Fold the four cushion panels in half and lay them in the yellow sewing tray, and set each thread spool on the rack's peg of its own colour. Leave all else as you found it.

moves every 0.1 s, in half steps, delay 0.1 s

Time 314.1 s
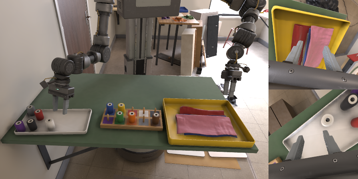C534 R414641411485593466409500541047e453603501 L625633436492590456495456410050e662540511

R438524482498506500500
R455526489
R471520492500502502500
R484510496500502502500
R494502499
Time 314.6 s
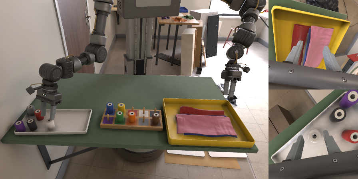C534 R401647407483593467411500545047e448600494 L625633436492590456495456410050e662540511

hold
hold
R500500500
R500506498
R500512498
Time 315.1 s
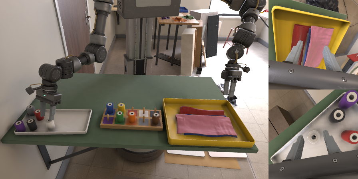C534 R401647407483593466411500545047e448600494 L625633436492590456495456410050e662540511

R500520498
R500528498
R500532500
R502532500
R502530500
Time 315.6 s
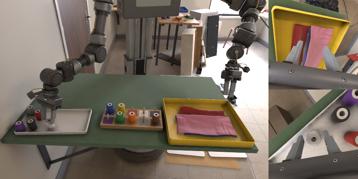C534 R401653407483593466411500545047e448600493 L625633436492590456495456410050e662540511

R500526500
R500518500
hold
hold
hold
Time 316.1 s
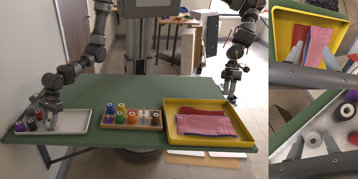C534 R401658407483593466411500545047e448600493 L625633436492590456495456410050e662540511

R500500502502500500497
hold
hold
R500500500500500498497
hold
R500498500500500500497
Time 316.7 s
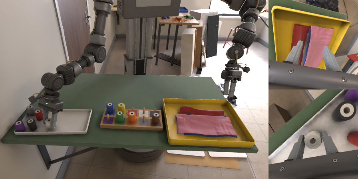C534 R401658407483593467411500545041e448600493 L625633436492590456495456410050e662540511

hold
R500500500500500500497
R500500500
R500500500500500500497
hold
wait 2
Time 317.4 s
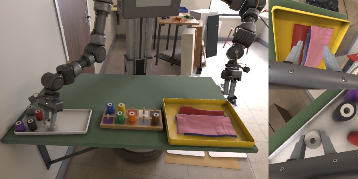C534 R401658407483593467411500545035e448600493 L625633436492590456495456410050e662540511

hold
R500488500
R500474500
R500460500
R500452500
R500444500
R504438500500498500500
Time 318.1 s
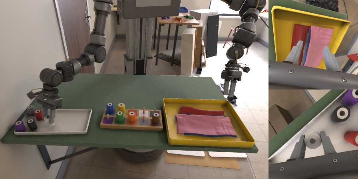C534 R401651407483593467411500545035e448600493 L625633436492590456495456410050e662540511

R526434505500494500500
R551436510500488500500
R571456515500486500500
R581480516500486500500
R586496518500486498500
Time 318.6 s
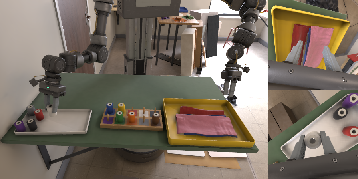C534 R409636408485593466408500539035e451601496 L625633436492590456495456410050e662540511

R587500516500486500500
R589502517500486500500
R591502517500486500500
R595500517500484498500
R598500520500484498500
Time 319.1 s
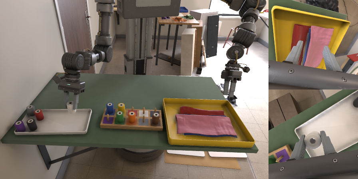C534 R432635413489593464404499528035e457605505 L625633436492590456495456410050e662540511

R601500518500486500500
R598500520500486500500
R597500518500486500500
R599500518500486498500
R601500518500484498500
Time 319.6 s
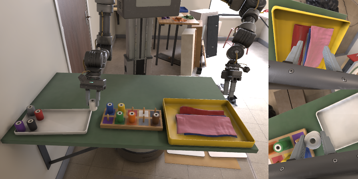C534 R456635418494593463401499516035e457606512 L625633436492590456495456410050e662540511

R602500520500484498500
R600500520500486500500
R600500520500486500500
R599500518500484500500
R599498518500484498500
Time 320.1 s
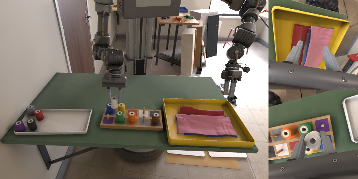C534 R482636423498593463400499503035e453606512 L625633436492590456495456410050e662540511

R597498518500486498500
R593498515500486498500
R581500514500488500500
R571502513500488500500
R557508511500490500500
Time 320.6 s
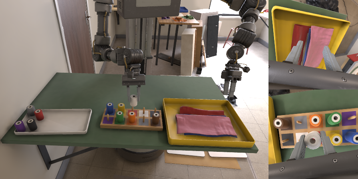C534 R505636427503593463400499491035e455605505 L625633436492590456495456410050e662540511

R547514510500492498500
R535516508500494498500
R525514507
R514508504500498500500
R504502500
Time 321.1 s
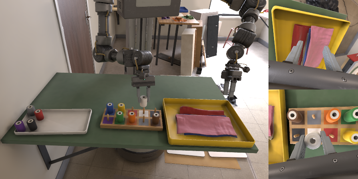C534 R517639429505593463401500485035e458604502 L625633436492590456495456410050e662540511

hold
hold
R500500500
R500504500
R500508500
R500510500
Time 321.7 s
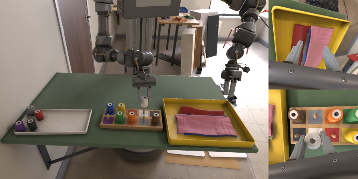C534 R517639429506593463401500484035e458604502 L625633436492590456495456410050e662540511

R498512500
R498512502
R500512502
R500512500
R500512500
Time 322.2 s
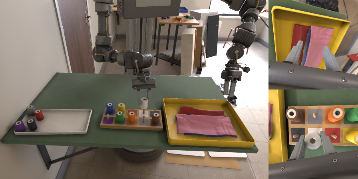C534 R517642429505593463401500484035e458604502 L625633436492590456495456410050e662540511

R500512500
R500512500
R500510500
R500510502
R500512502
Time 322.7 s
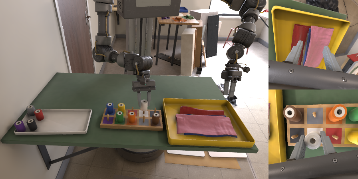C534 R517645429506593463401500484035e458604502 L625633436492590456495456410050e662540511

R500512500
R500512500
R500512500
R500512500
R500512500
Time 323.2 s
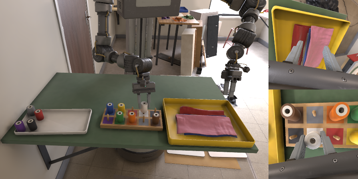C534 R517649429506593463401500484035e457604503 L625633436492590456495456410050e662540511

R500512500
R500512500
R500512500
R500512500
R500508500
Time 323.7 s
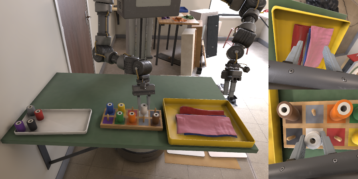C534 R517652429505593463401500484035e457604503 L625633436492590456495456410050e662540511

hold
R500502502
hold
hold
R500502500500500500512
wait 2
